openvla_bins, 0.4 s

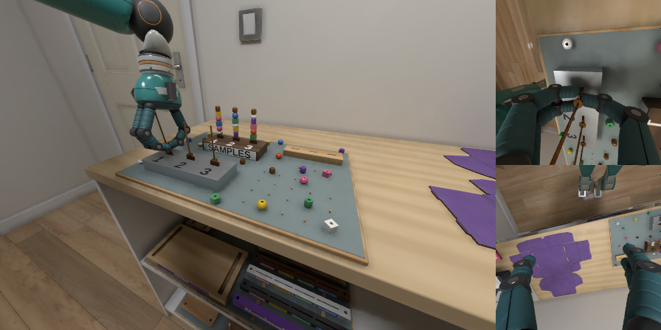R 292 -189 -64, 0 88 48, -83 -27 49, 126, tips 0 -75 146, 12 74 147, -12 74 147. L -178 -32 361, -1 97 26, 49 -22 84, 1, tips 0 11 129, 12 -7 130, -12 -6 131. Base. Head 34 29. Camera 192, 0 -88 -48

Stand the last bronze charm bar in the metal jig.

128 128 128 128 128 128 255 128 128 128 128 128 128 128 128 128 125 128 130 128 128 128 0 128 128 128 128 128 128 128 128 128 128 128 128 128 128
